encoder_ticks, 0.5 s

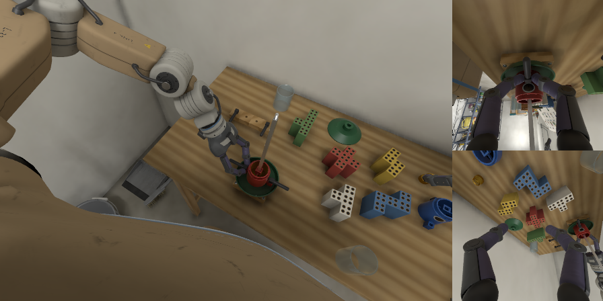R joints 125 58 -124 119 -57 8 14, 401 -296 220, 25 26 -93, -73 68 -1, 65, tips 0 -42 146, 0 40 147. L joints 85 32 -118 106 -30 1 -29, 333 82 58, -4 -56 -83, 99 -12 3, 11, tips 0 15 146, 0 -13 146. Torso joints 558. Base. Head 23 60. Camera 80 26 591, 46 20 -87, 39 -92 0
3476,2706,634,3406,1403,2144,2210,65,0,-42,146,0,40,147,3018,2414,701,3255,1710,2065,1720,11,0,15,146,0,-13,146,558,0,0,2048,2313,2731

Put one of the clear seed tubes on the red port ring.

3359,2844,642,3412,1422,2292,1593,74,0,-46,146,0,45,146,3047,2444,705,3282,1693,2081,1726,19,0,19,146,0,-18,146,558,0,0,2048,2312,2731
